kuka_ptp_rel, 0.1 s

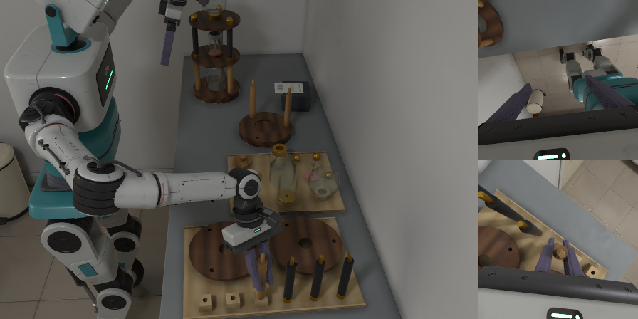R joints 104 59 -121 86 -102 71 -89, 536 -474 100, 17 -30 -94, -87 -50 0, 21. L joints 129 58 -97 116 -46 111 -115, 284 250 345, -26 0 -97, 0 -100 0, 128. Torso joints 396. Base. Camera 440 -1109 984, 5 78 -63, 100 -6 0

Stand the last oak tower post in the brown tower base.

R: PTP_REL {A1 0.22, A2 -0.01, A3 0.09, A4 0.18, A5 0.06, A6 0.31, A7 0.07}
R: GRIP(13.8)
